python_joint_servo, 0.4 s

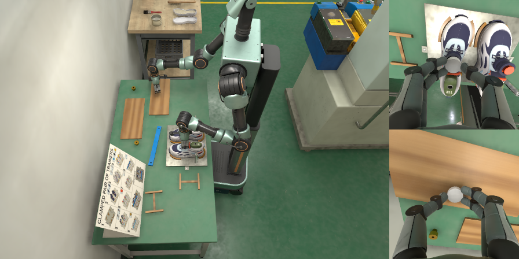R joints 29 -6 53 -5 -82 -111, 561 -185 904, 0 0 -100, -41 91 0, 23, tips 0 -20 145, 12 21 147, -12 20 147. L joints -24 16 129 15 -104 114, 283 279 996, 0 0 -100, 23 -97 0, 23, tips 0 20 145, 12 -21 146, -12 -19 146. Torso joints 928. Base. Camera 146 1032 2323, 6 -54 -84, -99 -14 2
right.servo_j([0.508, -0.098, 0.918, -0.087, -1.424, -1.929])
right.gripper.move(0.023)
right.move_thumb(0.000, -0.020, 0.145)
right.move_index(0.012, 0.021, 0.147)
right.move_middle(-0.012, 0.020, 0.147)
left.servo_j([-0.421, 0.282, 2.254, 0.263, -1.810, 1.982])
left.gripper.move(0.023)
left.move_thumb(0.000, 0.020, 0.145)
left.move_index(0.012, -0.021, 0.146)
left.move_middle(-0.012, -0.019, 0.146)
torso.move(0.928)
base.move(0.000, 0.000, 0.000)

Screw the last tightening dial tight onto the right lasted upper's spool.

right.gripper.move(0.009)
right.move_thumb(0.000, -0.015, 0.144)
right.move_index(0.012, 0.016, 0.145)
right.move_middle(-0.012, 0.014, 0.145)
left.servo_j([-0.429, 0.285, 2.257, 0.264, -1.803, 1.037])
left.gripper.move(0.008)
left.move_thumb(0.000, 0.016, 0.144)
left.move_index(0.012, -0.016, 0.145)
left.move_middle(-0.012, -0.016, 0.145)
